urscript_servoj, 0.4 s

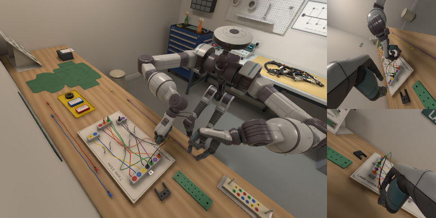R joints 121 26 -91 103 -130 81 -100, 790 49 60, 4 -1 -100, 100 0 4, 0, tips 24 51 132, 28 64 134, 9 56 79. L joints 120 62 -74 98 111 -51 -69, 824 260 225, 60 -10 -79, -1 99 -13, 10, tips 22 -36 153, 23 -79 155, 8 -54 93. Torso joints 354. Base. Camera 1207 352 777, -59 -45 -67, -68 72 11
servoj([2.1164, 0.4604, -1.5839, 1.8017, -2.2689, 1.4197, -1.7463]) # right
rq_move(255) # right
set_thumb([0.024, 0.051, 0.132]) # right
set_index([0.028, 0.064, 0.134]) # right
set_middle([0.009, 0.056, 0.079]) # right
servoj([2.0860, 1.0906, -1.2849, 1.7172, 1.9287, -0.8844, -1.2081]) # left
rq_move(233) # left
set_thumb([0.022, -0.036, 0.153]) # left
set_index([0.023, -0.079, 0.155]) # left
set_middle([0.008, -0.054, 0.093]) # left
set_torso([0.354])
set_base([0.000, 0.000, 0.0000])

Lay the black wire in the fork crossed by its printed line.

servoj([2.1016, 0.4572, -1.5940, 1.8075, -2.2882, 1.4156, -1.7304]) # right
rq_move(251) # right
set_thumb([0.025, 0.037, 0.132]) # right
set_index([0.027, 0.079, 0.134]) # right
set_middle([0.009, 0.054, 0.088]) # right
set_thumb([0.021, -0.036, 0.153]) # left
set_middle([0.008, -0.054, 0.092]) # left
set_base([0.000, 0.000, -0.0002])
